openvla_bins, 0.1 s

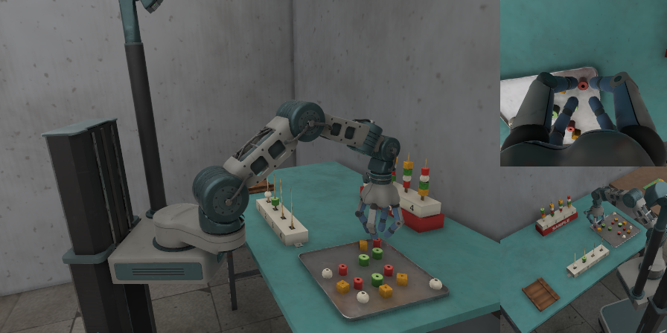R 392 195 1037, 6 95 29, 78 14 -62, 35, tips 0 -27 158, 27 0 158, 0 27 157, -28 0 157. Base. Camera 574, -6 -95 -29

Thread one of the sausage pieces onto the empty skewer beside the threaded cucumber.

128 133 129 128 128 128 56 128 128 128 128 128 128 128 128 128 128 128 128 128 128 128
